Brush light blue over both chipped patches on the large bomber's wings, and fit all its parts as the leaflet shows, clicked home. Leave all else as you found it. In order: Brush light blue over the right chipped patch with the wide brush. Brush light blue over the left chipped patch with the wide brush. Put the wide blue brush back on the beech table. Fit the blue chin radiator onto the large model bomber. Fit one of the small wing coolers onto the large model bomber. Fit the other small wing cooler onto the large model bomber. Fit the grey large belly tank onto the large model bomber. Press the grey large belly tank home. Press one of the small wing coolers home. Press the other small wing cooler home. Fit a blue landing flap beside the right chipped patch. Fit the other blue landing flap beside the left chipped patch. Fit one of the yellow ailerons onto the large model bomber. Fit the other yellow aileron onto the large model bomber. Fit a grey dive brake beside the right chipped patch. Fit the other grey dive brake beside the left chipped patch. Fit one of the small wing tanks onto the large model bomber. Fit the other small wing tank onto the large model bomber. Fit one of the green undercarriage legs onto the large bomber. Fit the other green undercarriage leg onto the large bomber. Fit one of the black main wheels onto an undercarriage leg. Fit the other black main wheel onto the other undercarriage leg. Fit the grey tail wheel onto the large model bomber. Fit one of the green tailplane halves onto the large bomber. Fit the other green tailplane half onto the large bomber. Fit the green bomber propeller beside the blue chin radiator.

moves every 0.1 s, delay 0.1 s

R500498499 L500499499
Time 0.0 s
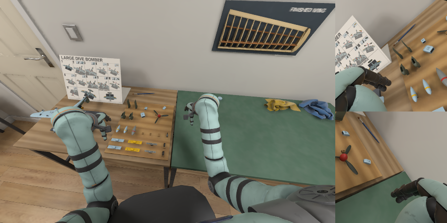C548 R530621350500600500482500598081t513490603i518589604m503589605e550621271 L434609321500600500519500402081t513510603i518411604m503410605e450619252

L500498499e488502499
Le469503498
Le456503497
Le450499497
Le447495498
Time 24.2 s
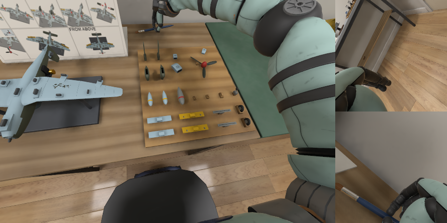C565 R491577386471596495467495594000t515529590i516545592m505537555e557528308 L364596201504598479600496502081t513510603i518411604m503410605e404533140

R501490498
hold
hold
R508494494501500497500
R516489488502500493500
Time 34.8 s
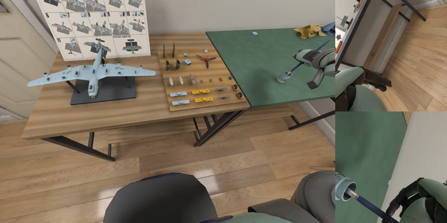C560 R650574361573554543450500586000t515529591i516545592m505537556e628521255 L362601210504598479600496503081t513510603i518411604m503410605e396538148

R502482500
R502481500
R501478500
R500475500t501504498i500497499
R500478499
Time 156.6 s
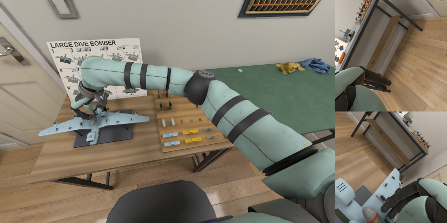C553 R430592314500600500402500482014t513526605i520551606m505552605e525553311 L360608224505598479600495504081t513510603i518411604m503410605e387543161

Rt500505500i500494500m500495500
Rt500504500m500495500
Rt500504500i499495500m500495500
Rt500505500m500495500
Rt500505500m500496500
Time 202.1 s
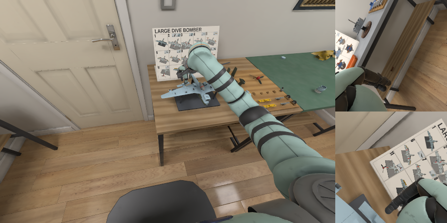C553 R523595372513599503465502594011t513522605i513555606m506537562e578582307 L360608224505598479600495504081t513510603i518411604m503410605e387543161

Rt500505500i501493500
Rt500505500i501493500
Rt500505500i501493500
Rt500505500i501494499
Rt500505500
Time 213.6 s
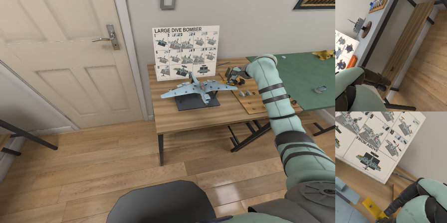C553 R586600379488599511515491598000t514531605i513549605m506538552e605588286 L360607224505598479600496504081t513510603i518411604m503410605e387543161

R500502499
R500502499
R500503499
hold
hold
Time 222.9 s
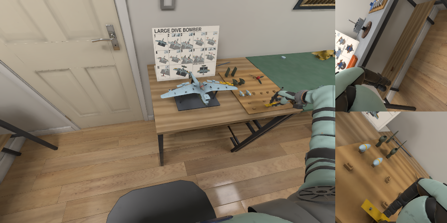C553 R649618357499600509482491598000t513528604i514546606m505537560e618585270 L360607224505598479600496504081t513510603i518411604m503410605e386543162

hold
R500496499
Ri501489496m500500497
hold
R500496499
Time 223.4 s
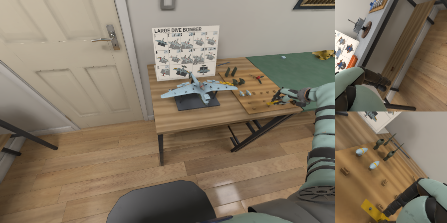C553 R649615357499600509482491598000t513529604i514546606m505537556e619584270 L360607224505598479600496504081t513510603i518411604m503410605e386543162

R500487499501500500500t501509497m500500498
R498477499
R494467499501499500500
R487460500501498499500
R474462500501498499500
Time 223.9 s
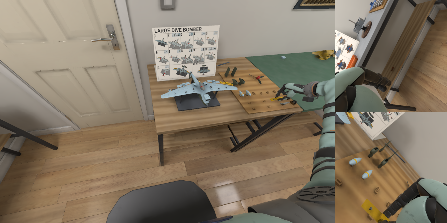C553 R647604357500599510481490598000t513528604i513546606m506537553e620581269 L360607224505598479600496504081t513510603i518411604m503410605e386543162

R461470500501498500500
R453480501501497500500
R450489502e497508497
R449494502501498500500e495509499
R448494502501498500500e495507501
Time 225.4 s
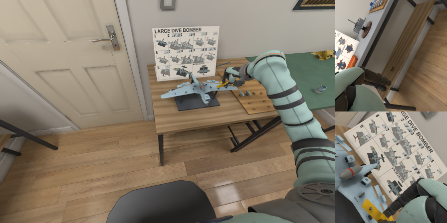C553 R568589361503599515471487595000t513528604i513546606m506537553e613584280 L360608224505598479600496504081t513510603i518411604m503410605e386543162

R449494502501498500500e475501527
R449495501501497500500e473501526
R449495501e470501525
R450494501501498500500e467500525
R450494502501498500500e465499523
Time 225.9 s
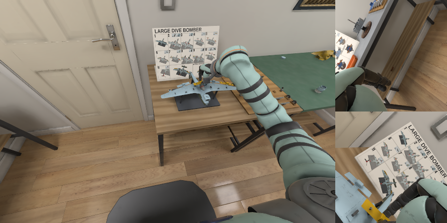C553 R539587363504599516467486593000t513528604i513546606m506537553e598584295 L360608224505598479600496504081t513510603i518411604m503410605e387543162

R449494502501498500500e462498522
R449494501502498500500
R451497501502498500500
R455503501501498500500
R462510501
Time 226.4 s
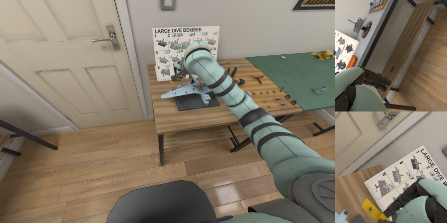C553 R512585364505598518464485592000t513528604i513546606m506537553e578583306 L360608224505598479600495504081t513510603i518411604m503410605e387543162

R480519500
R497525500
R505524500
R505519500
R503510499
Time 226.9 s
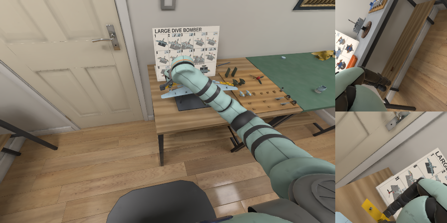C553 R504596365504598519463484592000t513528604i513546606m506537553e572587305 L360608224505598479600495504081t513510603i518411604m503410605e387543161

hold
hold
hold
hold
hold
R502499500
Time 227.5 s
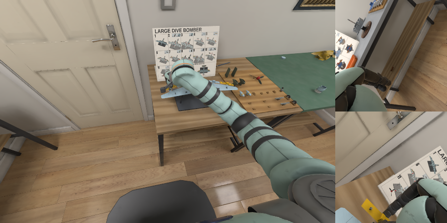C553 R504598364504598519463484592000t513528604i513546606m506537553e572588304 L360608224505598479600495504081t513510603i518411604m503410605e387543161

R503499500
hold
hold
hold
R500502499500497498500
R500505499500496496500
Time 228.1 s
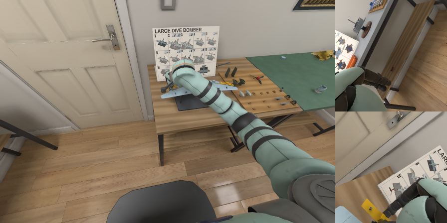C553 R505599365504598519463484592000t513528604i513546606m506537553e573588304 L360608224505598479600495504081t513510603i518411604m503410605e387543161

R501504499500497498500
R501503499
R501503499
R501502499
R501502499
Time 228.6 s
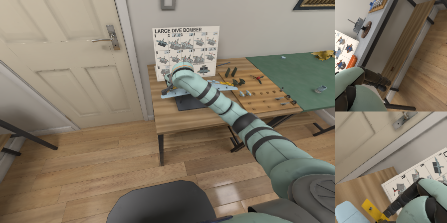C553 R505601365507598519459486590000t513528604i513546606m506537553e573589304 L360608224505598479600495504081t513510603i518411604m503410605e387543161

R502503500
R502503500
hold
hold
R501501500
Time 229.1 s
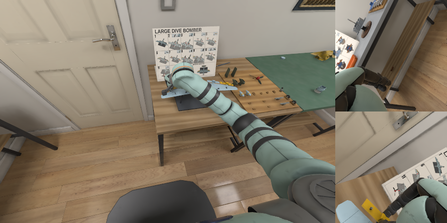C553 R505602365507598519459486590000t513529604i513547606m506537553e573589304 L360608224505598479600495504081t513510603i518411604m503410605e387543162

R501499500t500506499i501492497m500501499
Rt500502499i500497499m500501500
Rt500500499i500501500m500499500
Rt500499500i500502500m500499501
Rt500498500i500502500
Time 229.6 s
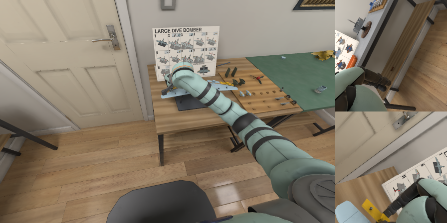C553 R505601365507598519459486590002t513528604i513548606m506537553e573589304 L360608224505598479600495504081t513510603i518411604m503410605e387543162

Rt500497501i500502500
R501499499t500493500i499507499m500500501
Rt500490500i499509499m500500504
Rt500488501i499507500
Rt500489501i500504500
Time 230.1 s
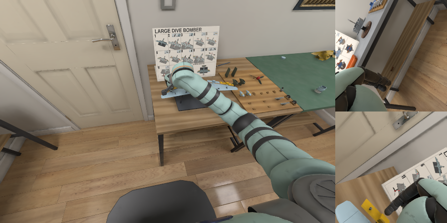C553 R505601365507598519459486590010t513524603i513555605m506536556e573589304 L360608224505598479600495504081t513510603i518411604m503410605e387543162

R501499499500500499500t500490501m500500505
R501498499498500499500
R501496499495500498500t500494501i500499500
R501493500493500497500
R501492500492500497500t500503500m500500501
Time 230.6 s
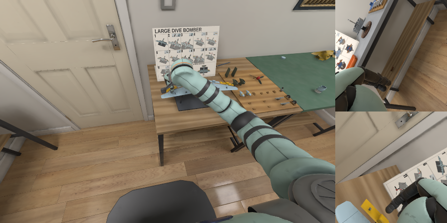C553 R505600364509599514458492590020t513514604i513557605m506536561e572587305 L360608224505598479600495504081t513510603i518411604m503410605e387543162

R500492500492499498500t500507500
R500493499494499498500t500508500
R501495499497500499500t500506500
hold
hold
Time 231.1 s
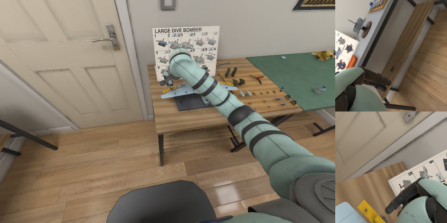C553 R505598364513599503458503591013t513521605i513556605m506536562e568583308 L360608224505598479600495504081t513510603i518411604m503410605e387543161

R501499499500500500500t500503500i500497500
Rt500505500i500495500
Ri500494500
Rt500505500i501494500
Rt500505500i501494500
Rt500505500i501494500
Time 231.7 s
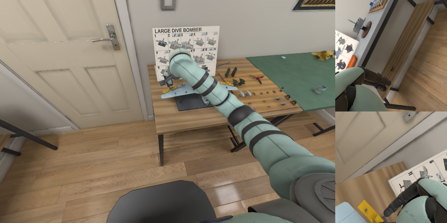C553 R505598364513599503458503591004t513527605i513550606m506536562e568583308 L360608224505598479600495504081t513510603i518411604m503410605e387543161

Rt499505500i500494500
Rt499505500i500494500
Rt500505500
R501500499t500504500
R502502499t501505498i501495498
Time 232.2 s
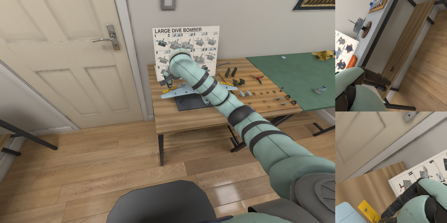C553 R505598364513599503458503591000t512533605i514543605m506536562e568583308 L360608224505598479600495504081t513510603i518411604m503410605e387543161

R502502500t501509497i502490497m500500498
R502502500t501510496i502489496m500500497
R501502499
R501502499i501490496m500500497
R502503499t502508498i501493498m500500497
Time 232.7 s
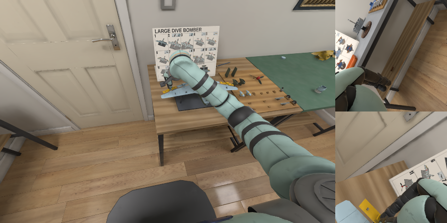C553 R505600365513599503458503591000t512534605i515541605m506536559e569584308 L360608224505598479600495504081t513510603i518411604m503410605e387543161

R502504499
Rm500500498
Rt501507497m500501498
Rt502508497i501492497
Rt502509497i501491497
Rt502510496i501490496m500500498
R502500498
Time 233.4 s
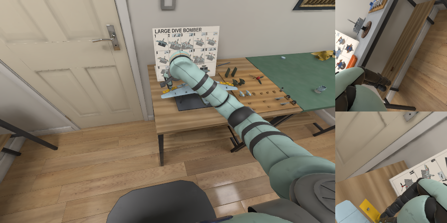C553 R505600365513599503458502591000t512534605i515541605m506537555e569584308 L360608224505598479600495504081t513510603i518411604m503410605e387543162

R502497498t501509497i501492497
R501494499t501507498i501492497
R501491499m500500501
R506487497500501500500t502508497
R514485495500502501500t502510497i502491497
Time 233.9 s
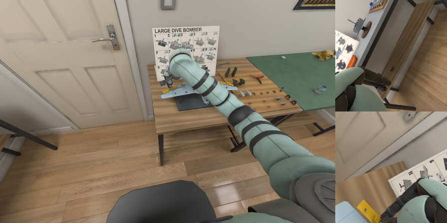C553 R505598364513599503458503591000t511533605i514541605m506537554e568583308 L360608224505598479600495504081t513510603i518411604m503410605e387543161

R528486493501503503500m500500499
R541488492501505503500
R548490491501506503500t501506499i499498499m499500500
R551490490501506504500t501504499i498500500m500500503
R551489489501506504500t501504499i498501500m500499505
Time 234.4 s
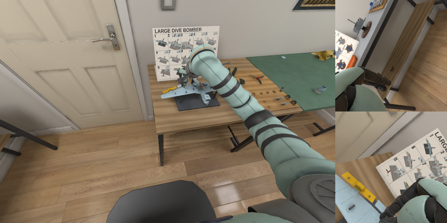C553 R524591361508600504465499594000t511533605i515540605m505537554e582583304 L360608224505598479600495504081t513510603i518411604m503410605e387543161

R551489489501506503500t501504499i499501500m500499506
R551490489501506503500t502510497i501493498m500500503e537499475
R551490489501506503500t502507498i501497499e534499473
R548490490501506503500e531498474
R542491492502505503500t502512496i502490496m500500499
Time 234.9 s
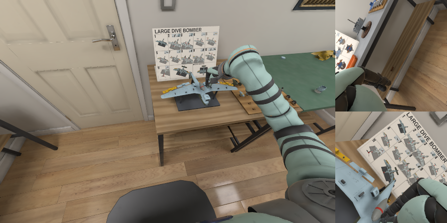C553 R551586355501600507476494597000t512534605i514542605m505537559e603583292 L360608224505598479600495504081t513510603i518411604m503410605e387543162

R533493494501504502500t502512496m500500497
R523495495500503501500
R512497497
Rm500500497
hold
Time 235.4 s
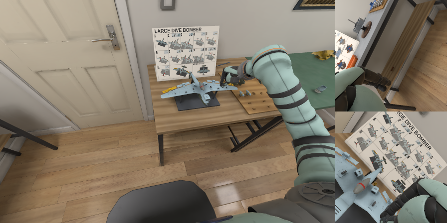C553 R563584353498600508481492598000t511536604i515542605m505537556e613581282 L360608224505598479600495504081t513510603i518411604m503410605e387543162

hold
Rm500501498
R500499498501500500500
hold
hold
hold
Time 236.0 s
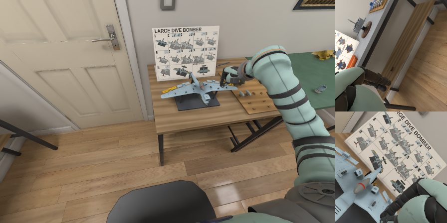C553 R563584353499600509481491598000t511536604i515542605m505538553e613582282 L360608224505598479600495504081t513510603i518411604m503410605e387543162

B500497500
B500488500
B500476500
B499464500
B499453500
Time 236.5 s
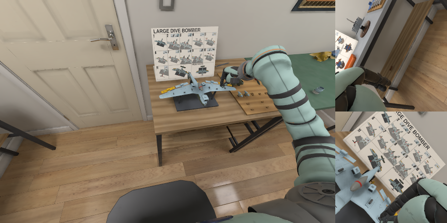C553 R564583353500600509481491598000t511536604i515542605m505538553e616582282 L361609224506598479600495504081t513510603i518411604m503410605e389543162

B499445500
B500440501
B500438501
B499438500
R499498499 B499442500
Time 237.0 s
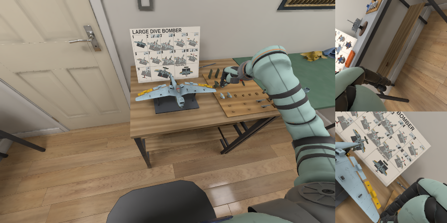C553 R563584353499600509481491598000t511536604i515542605m505538553e613582282 L360607224505598479600496503081t513510603i518411604m503410605e386543162

B499448500
B499456500
B500466500
B500478500
hold
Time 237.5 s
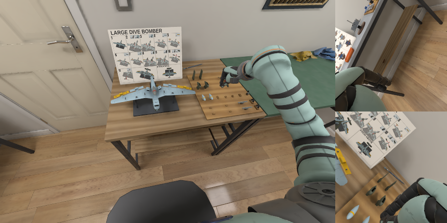C553 R562584353498600509481491598000t511536604i515542605m505538553e611582282 L359607224505598479600496504081t513510603i518411604m503410605e385543162

hold
hold
hold
hold
hold
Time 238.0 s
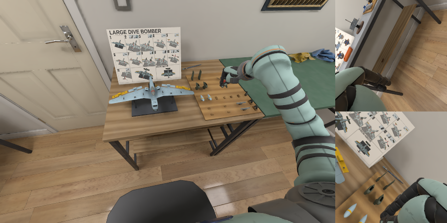C553 R563584353499600509481491598000t511536604i515542605m505538553e614582282 L360608224505598479600495503081t513510603i518411604m503410605e388543162

hold
hold
hold
R508502500t502508497i500492497m500500501
R519507502t502500499i500501499m500499504
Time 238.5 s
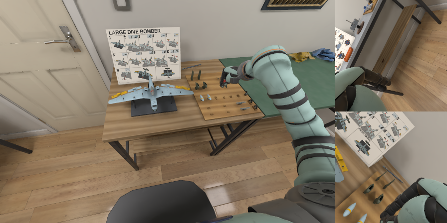C553 R563584353499600509481491598000t511536604i515542605m505538553e613582282 L360608224505598479600495503081t513510603i518411604m503410605e387543162

R529512504t501490500i498512501m500498507
R536515506t501487500i498514500m500500505e503513483
R540517507t501488500m500500505e502514483
R542518507m500500504e502512483
R544518507e502509485
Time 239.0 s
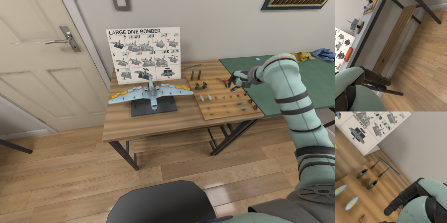C553 R579591356498600509481491598008t512525604i513554606m505537559e615587274 L360607224505598479600495504081t513510603i518411604m503410605e387543162

R544519507e501508488
R542520506500501500500e499508491
R539521506
R530524505
R519526503
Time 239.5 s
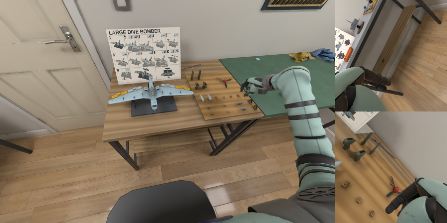C553 R602603360498600508482492598012t513522604i513557605m505536562e615591268 L360608224505598479600496504081t513510603i518411604m503410605e386543162

R509523501
R503517499
R500509499
hold
hold
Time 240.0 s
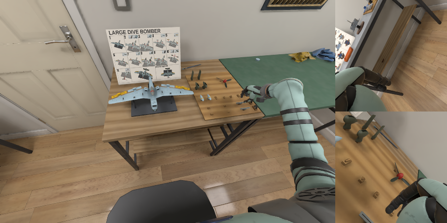C553 R607614361498600508482492598012t513522604i513557605m505536562e613596266 L360608224505598479600496504081t513510603i518411604m503410605e386543162

hold
hold
hold
R500497499
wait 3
R501504499
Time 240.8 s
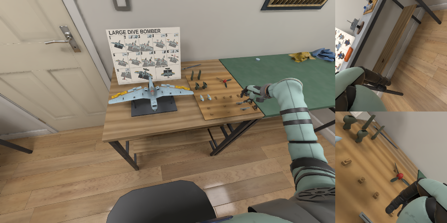C553 R607614361498600508482491598012t513522604i513557605m505536562e613595266 L360608224505598479600496504081t513510603i518411604m503410605e386543162

R502510499
R502512499
R501510499501500500500
R500508499
R500506499
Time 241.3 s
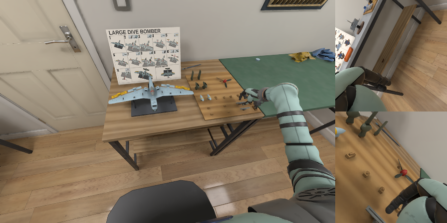C553 R608620361498600509482491598012t513522604i513557605m505536562e611597265 L360608224505598479600496504081t513510603i518411604m503410605e386543162

R500503499
hold
hold
Rt500502500i500497500
Rt500504500i500495500
Ri500494500
